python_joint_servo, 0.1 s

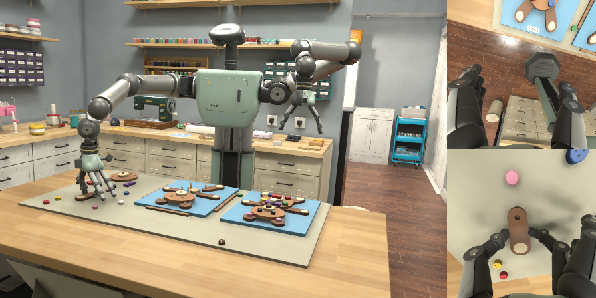R joints 95 26 -126 43 -68 27 42, 683 -375 887, 1 0 -100, 35 94 0, 31, tips 0 -30 145, 23 97 133, 0 19 146, -23 95 136. L joints 167 60 -145 130 -84 34 -125, 372 350 1133, 0 0 -100, 0 -100 0, 126, tips 0 76 145, 23 -74 147, 0 -74 147, -23 -74 147. Torso joints 744. Base. Camera 1864 349 1324, -96 -20 -19, -21 98 4
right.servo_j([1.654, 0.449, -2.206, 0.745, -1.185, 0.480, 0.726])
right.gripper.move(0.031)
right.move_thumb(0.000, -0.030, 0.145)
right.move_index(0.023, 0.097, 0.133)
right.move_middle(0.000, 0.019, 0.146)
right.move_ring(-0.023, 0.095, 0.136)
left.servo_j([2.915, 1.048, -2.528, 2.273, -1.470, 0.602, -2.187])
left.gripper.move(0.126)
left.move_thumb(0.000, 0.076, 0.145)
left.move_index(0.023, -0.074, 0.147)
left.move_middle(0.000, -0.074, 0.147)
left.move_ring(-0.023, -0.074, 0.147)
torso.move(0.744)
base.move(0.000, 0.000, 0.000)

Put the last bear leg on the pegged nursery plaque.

right.servo_j([1.660, 0.458, -2.199, 0.758, -1.186, 0.478, 0.727])
right.gripper.move(0.015)
right.move_thumb(0.000, -0.011, 0.139)
right.move_index(0.023, 0.091, 0.138)
right.move_middle(0.000, -0.003, 0.137)
right.move_ring(-0.023, 0.089, 0.139)
